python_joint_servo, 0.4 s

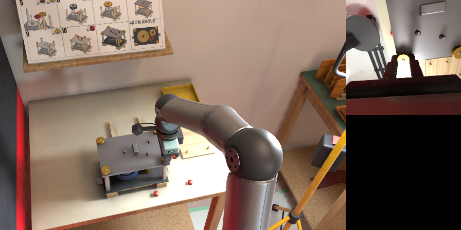R joints 41 22 29 107 -13 54 -73, 492 -140 155, 0 0 -100, 93 -38 0, 24. Torso joints 532. Base. Camera -40 268 1100, 52 -41 -74, -56 -82 6
arm.servo_j([0.716, 0.387, 0.511, 1.876, -0.233, 0.938, -1.279])
arm.gripper.move(0.024)
torso.move(0.532)
base.move(0.000, 0.000, 0.000)

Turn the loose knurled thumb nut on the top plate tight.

arm.servo_j([0.552, 0.360, 0.307, 1.881, -0.138, 0.917, -0.436])
arm.gripper.move(0.000)
